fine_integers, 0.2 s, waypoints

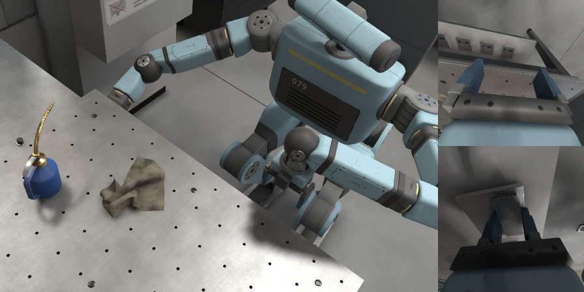R 712 -515 452, 0 0 -100, -100 -1 0, 38. L 557 140 938, 0 0 -100, 0 100 0, 94. Camera 1237 358 1864, -55 -35 -76, -63 77 10
71188,-51511,45207,-22297,22115,18,3780,55673,13963,93793,25,-31409,-7,9400

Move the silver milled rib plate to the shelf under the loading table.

71183,-51493,45299,-22293,22108,4,5980,55653,13978,93799,25,-31412,-3,9400
